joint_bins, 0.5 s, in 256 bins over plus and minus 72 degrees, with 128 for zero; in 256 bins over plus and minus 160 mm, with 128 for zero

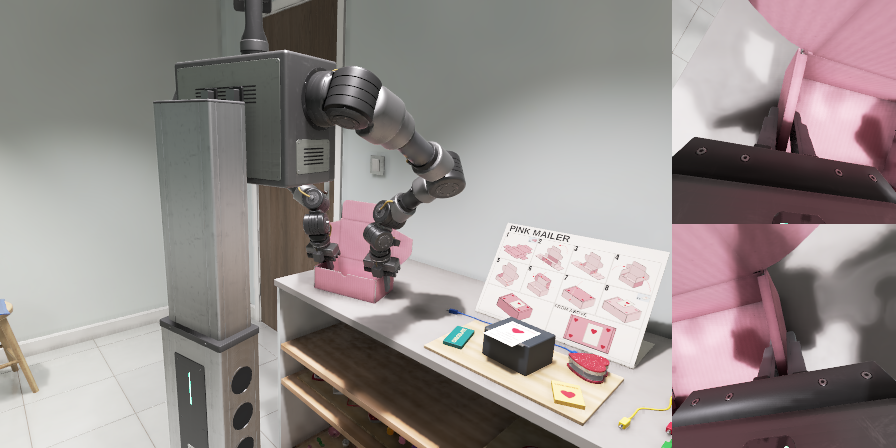R joints 64 17 -117 85 -39 -41 -36, 507 -125 32, 38 5 -92, 9 -100 -2, 9. L joints 63 12 -114 86 -50 -45 -16, 488 95 42, 38 1 -93, 9 -100 3, 17. Torso joints 922. Base. Camera -691 -746 542, 80 55 -22, 57 -82 2

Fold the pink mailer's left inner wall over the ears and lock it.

128 128 128 128 128 128 128 17 128 128 128 128 128 128 128 66 128 128 128 128
